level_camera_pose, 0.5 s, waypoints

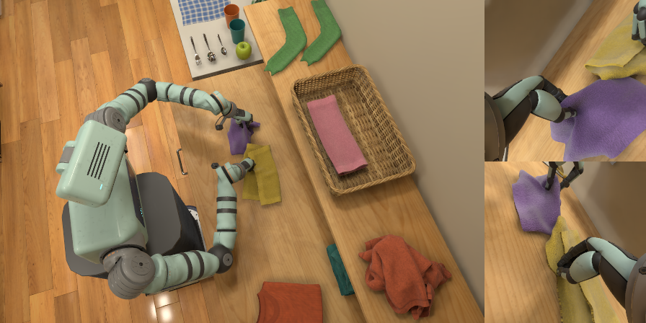R -28 1318 501, 3 100 3, 71 -4 70, 0, tips 12 35 102, 18 45 104, 3 47 103. L -32 1279 684, 4 100 0, -100 4 -8, 3, tips 13 -27 105, 18 -43 106, 4 -43 106. Base. Camera 2130, -3 93 38, 100 4 0
R493830375503600503571496570000t500500500i500500500m500500500 L492820421504600500400504492003t500500500i500500500m500500500 B500500500

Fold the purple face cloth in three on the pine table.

R493831375502600502571497570006t501494502i500503501m500501501 L492820424504600500400504492000t504465481i497524487m500512492
